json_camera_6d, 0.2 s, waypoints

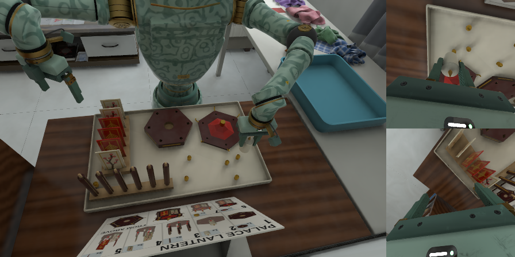R -382 -106 608, -6 59 80, 93 32 -16, 110. L 191 49 732, -6 59 80, -99 5 -11, 36. Base. Camera 721, 7 -59 -80
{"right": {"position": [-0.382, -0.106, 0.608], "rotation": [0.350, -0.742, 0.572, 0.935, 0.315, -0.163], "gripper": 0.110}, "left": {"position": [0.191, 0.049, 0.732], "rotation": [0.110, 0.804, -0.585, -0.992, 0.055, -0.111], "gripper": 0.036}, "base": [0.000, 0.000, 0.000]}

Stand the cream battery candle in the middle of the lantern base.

{"right": {"position": [-0.382, -0.106, 0.608], "rotation": [0.350, -0.742, 0.572, 0.935, 0.315, -0.163], "gripper": 0.110}, "left": {"position": [0.132, 0.016, 0.725], "rotation": [0.109, 0.804, -0.584, -0.992, 0.055, -0.110], "gripper": 0.027}, "base": [0.000, 0.000, 0.000]}
